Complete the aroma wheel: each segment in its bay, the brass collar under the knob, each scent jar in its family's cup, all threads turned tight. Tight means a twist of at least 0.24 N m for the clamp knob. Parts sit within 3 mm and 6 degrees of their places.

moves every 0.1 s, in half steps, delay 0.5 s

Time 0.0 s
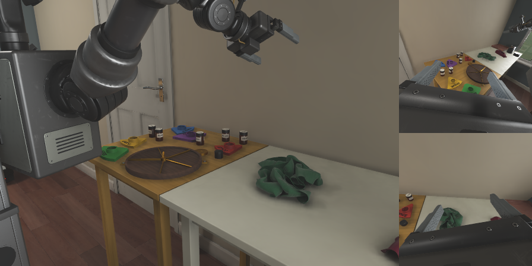C515 R553496442578538550562457435110e499454349 L357513554599516501500507400110e262548517

hold
B500500497
B500500488
B500500476
R502500498 B500500463
R502500496 L504500498 B500500452
B500500443
R500500496 B500500436
L502498500 B500500429
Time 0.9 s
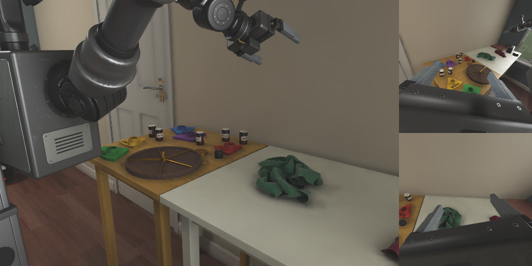C515 R553496439579538548561457433110e498454347 L360514554599516499498507400110e263548518

B500500424
B500500423
B500500421
B500500422
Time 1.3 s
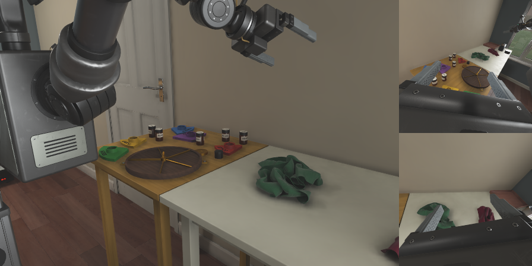C515 R554496413585538536550457425110e488454332 L381514556597516484483507402110e278548533

B500500425
B500500430
B500500439
B500500448
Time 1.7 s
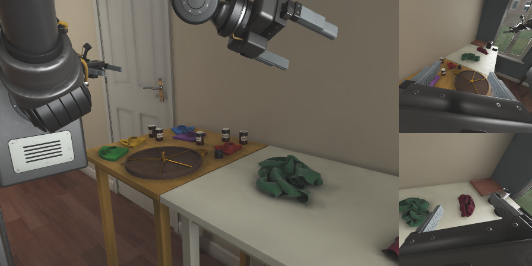C515 R549496374591538516532457416110e466455310 L412513552592516463462507408110e305548554

L498500502 B500500457
R500500502 B500500468
L498500502 B500500480
R502500502 B500500492
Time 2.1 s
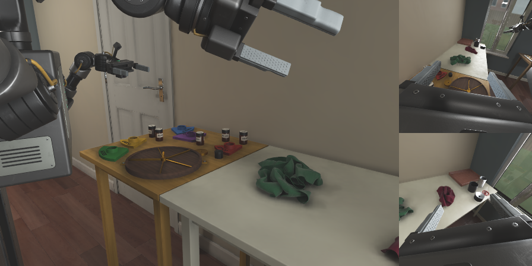C515 R535496339592538496513457411110e440455294 L440513542581516444442507418110e338548567

R502500504 L498500502
hold
hold
L500500500
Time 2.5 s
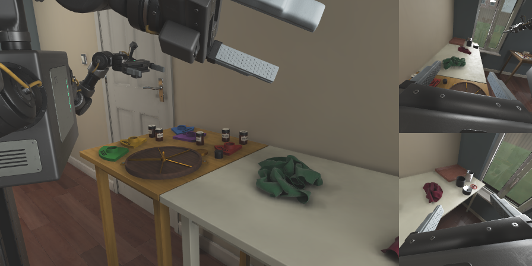C515 R525496322591538485503457410110e423455288 L454513535574516435433507426110e357548572

hold
hold
hold
L512524518502494502460
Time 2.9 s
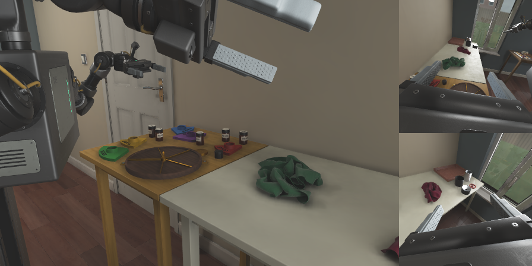C515 R524496321591538484502457410110e422454288 L455513535574516434433507426110e360548572

L526548534504484506460
L531560542506474510460
L531560542506466512465
L529556540508464514500
L529554540508462514500
L527554540506462516500
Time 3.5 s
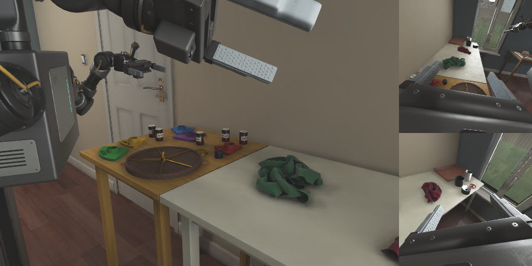C515 R524496321591538484502457410110e422454288 L455515536575517435434507425110e359549572

L527556542504462516500
L525554542504464516500
L525554542502464516500
L523554542502462516500
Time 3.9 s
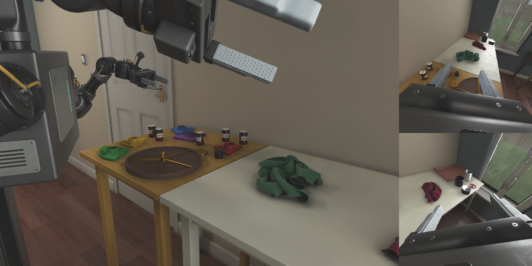C515 R524496321591538484502457410110e422454288 L462527545585525454451505413065e357551570

L523554542502462516500
L523554540500462516500
L523554540498462516500
L523554540496462516500
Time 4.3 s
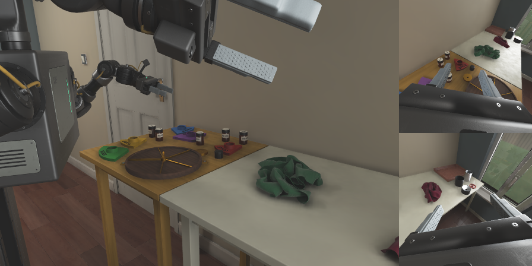C515 R524496321591538484502457410110e422454288 L468538553590536478475504403065e357551570

L521554540496462516500
L519554540496462514500
L517554542494462514500
L519556540492464514500
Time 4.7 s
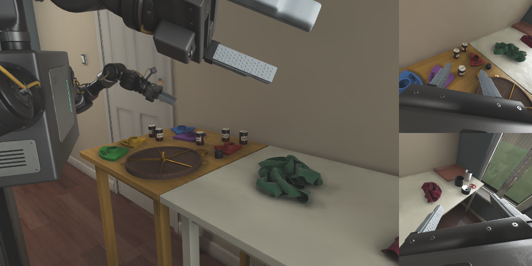C515 R524496321591538484502457410110e422454288 L473550562588547502500503400065e359546573

L519556538492464516500e588540495
L522558536492464516500e586524495
L522558536492464514500e578508495
L522560532494474510500e548502497
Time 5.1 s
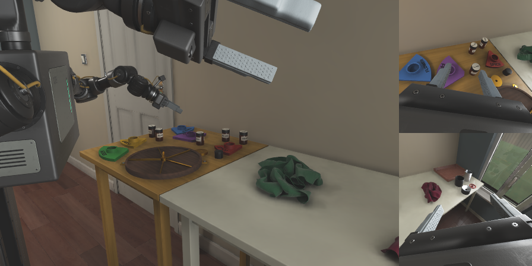C515 R524496321591538484502457410110e422454288 L477561570579556523527502404065e366536577

L520556526496484506500e522506498
L512542516
L504526506
L500512500
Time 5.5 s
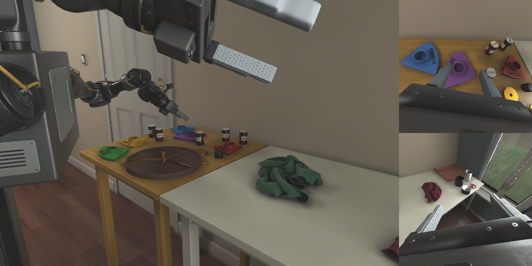C515 R524496321591538484502457410110e422454288 L481572579565565539551500414065e382542577

L500506500
L500502500
hold
hold
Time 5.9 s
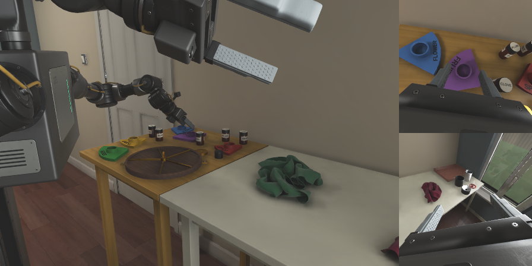C515 R524496321591538484502457410110e422454288 L485583584556570545562500422065e389543576

L504512504
L508524506
L510534508
L512532510
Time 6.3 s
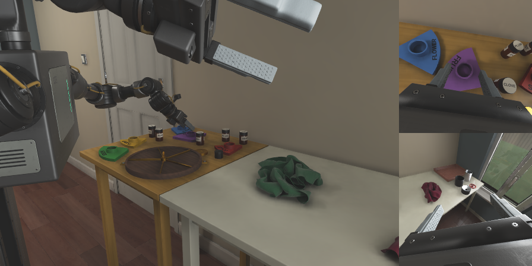C515 R524496321591538484502457410110e422454288 L485585584556570545562500422065e388544576

L510524508
L506518504
hold
hold
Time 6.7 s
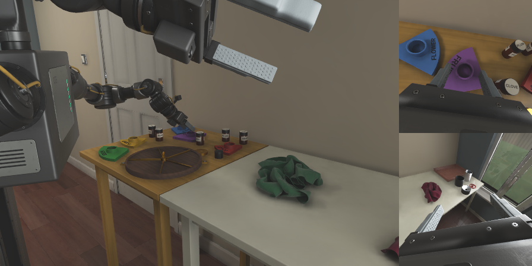C515 R524496321591538484502457410110e422454288 L486588585556570544562500421065e388545575

L500500500
L500500502500500500477
hold
L500500500
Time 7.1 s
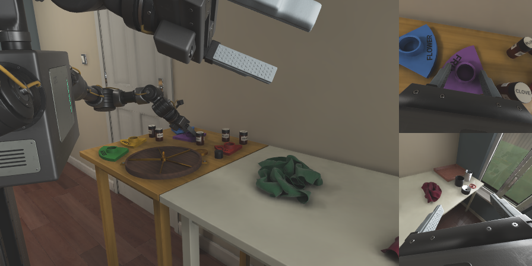C515 R524496321591538484502457410110e422454288 L488593587556570544562500421065e388547574

hold
hold
hold
hold
hold
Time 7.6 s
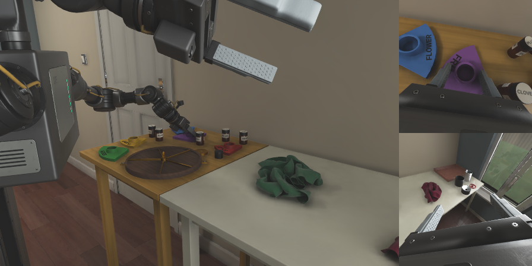C515 R524496321591538484502457410110e422454288 L488593587556570544562500421062e388548574

L500470500
L500438496500502500500
L500416484500510498500
L502414470500520500500
L503432458500530500500
L503454452500536500500
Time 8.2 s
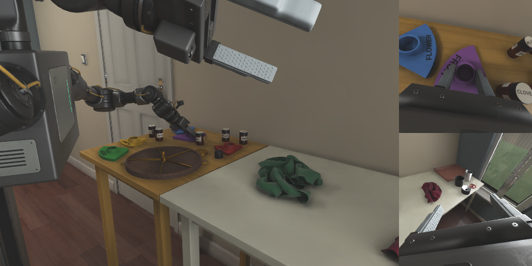C515 R524496321591538484502457410110e422454288 L488593587556570544562500422047e388548574

L503476448500538500500
L503484444500540500500
L503490440500540500500
L501496438500540500500
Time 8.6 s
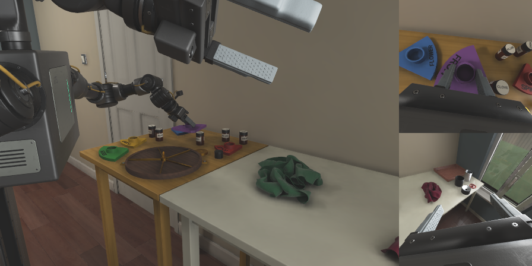C515 R524496321591538484502457410110e422454288 L488579584560569540556500417047e390542576

L501502438500538500500
L501502438500538500500
L499502440498538500500
L499502440498538500500
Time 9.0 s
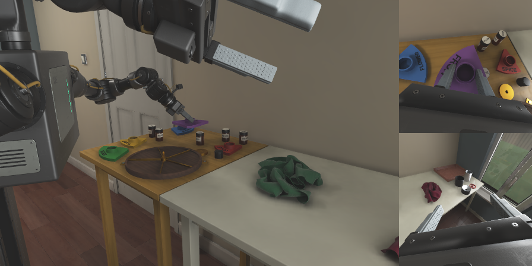C515 R524496321591538484502457410110e422454288 L489572573568570524533500406047e386538578

L497502440500538500500
L497502438500540498500
L499502440500540498500
L497504440500540500500
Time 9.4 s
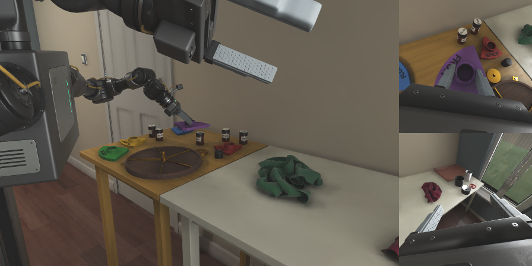C515 R524496321591538484502457410110e422454288 L489572560572570504505501400047e384538578

L497504440500538502500
L497502440500538500500
L495502438498538500500
L495502440498538500500
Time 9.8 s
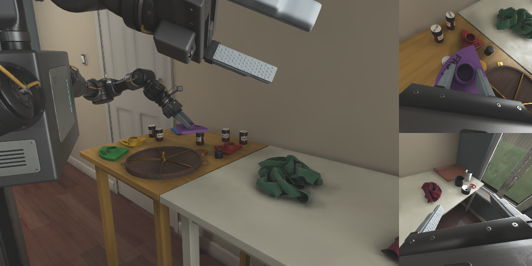C515 R524496321591538484502457410110e422454288 L489573548570570484478500402047e384539578

L495502440500538500500
L495502442500538500500
L495506442500538500500
L493508442500538500500e544496493
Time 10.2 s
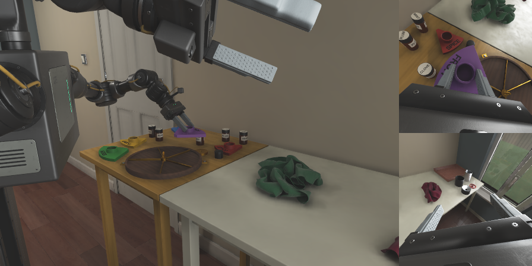C515 R524496321591538484502457410110e422454288 L488574535563570466452501412047e389541577

L493516438500538500500e546490493
L493524440500536500500e542494491
L495538450500526500500e532508488
L496546464500512500500
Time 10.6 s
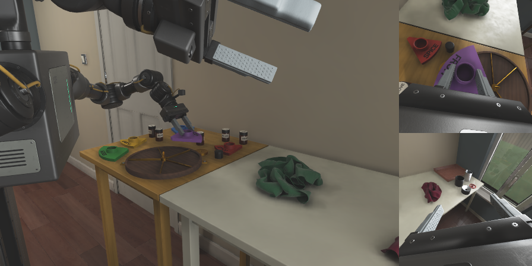C515 R524496321591538484502457410110e422454288 L487574523551569450430500429047e396544575

L498538482500504500500
L500522496
L500512500
L500506500
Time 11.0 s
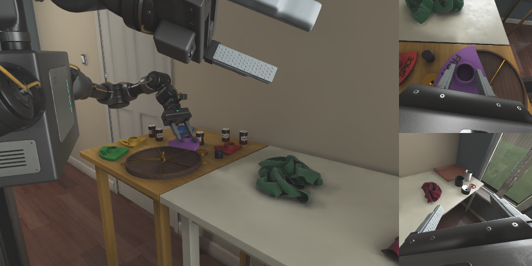C515 R524496321591538484502457410110e422454288 L486577510536569438413500450047e405543573

L500502500
hold
hold
hold
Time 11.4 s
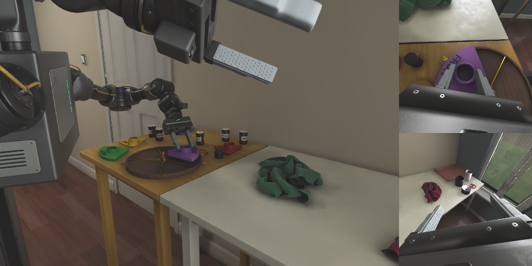C515 R524496321591538484502457410110e422454288 L486585506532570436410500456047e407546571

L500504498
L502508498
L502510498
L500510500
L498512500
L500512500
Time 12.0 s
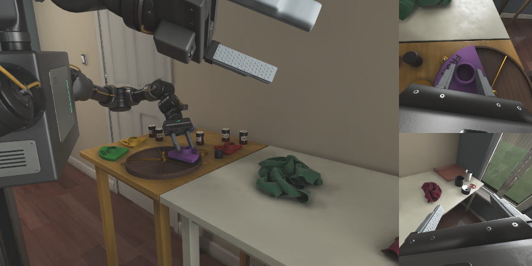C515 R524496321591538484502457410110e422454288 L486586506532570436411500455047e407547571

L500510500
L500510500
hold
hold
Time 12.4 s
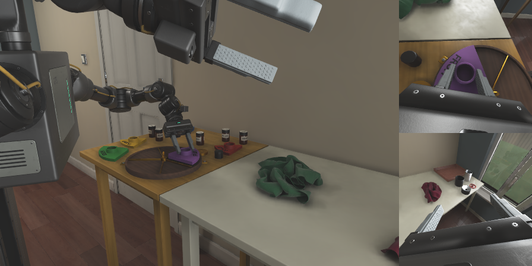C515 R524496321591538484502457410110e422454288 L486588505532570436410500455047e407548571

L500502500500500500518
hold
hold
hold
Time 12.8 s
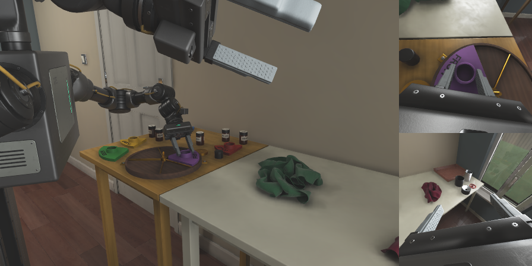C515 R524496321591538484502457410110e422454288 L486590505532570436411500455047e407549570

L498494504
L496476522500496500500
L491458544500490500500
L491458560502478502500
